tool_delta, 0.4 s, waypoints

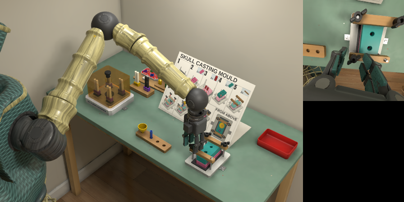R 172 1129 1193, 1 100 1, 61 0 -79, 46. Base. Camera 1230, 0 60 80, 100 0 0

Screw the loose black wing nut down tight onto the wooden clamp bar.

R501500500500500398500 B500500500
